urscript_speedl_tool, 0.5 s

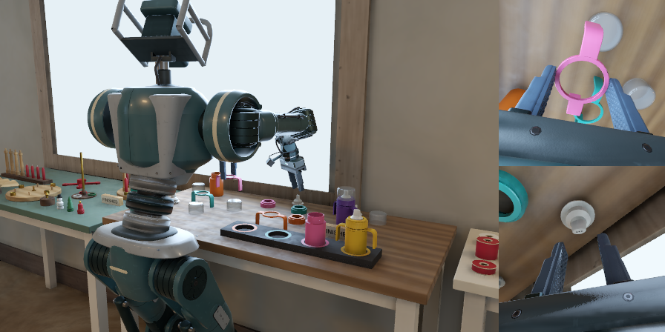R 189 409 1642, 25 96 13, -45 -1 89, 36. L -80 356 1620, 2 100 1, -53 2 -85, 58. Base. Camera 483, 0 19 98, 100 0 0

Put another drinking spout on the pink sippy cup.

speedl(in_tool([-0.002, -0.002, 0.011, -0.46, -0.15, -1.34]), a=5) # right
rq_move(172) # right
speedl(in_tool([0.000, 0.000, 0.000, 0.00, 0.00, 0.00]), a=5) # left
rq_move(134) # left
set_base([0.000, 0.000, 0.000])
